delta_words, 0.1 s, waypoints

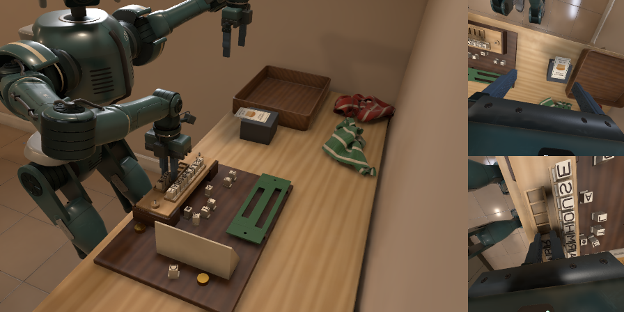R -137 626 841, 0 100 1, 92 0 -39, 17. L 23 380 1169, 0 100 0, 38 0 92, 110. Base. Camera 715, 3 55 83, 100 -6 0

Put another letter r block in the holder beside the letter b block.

R right 1 tipnear 1 tipleft 1 open 10 L near 1 B500499500
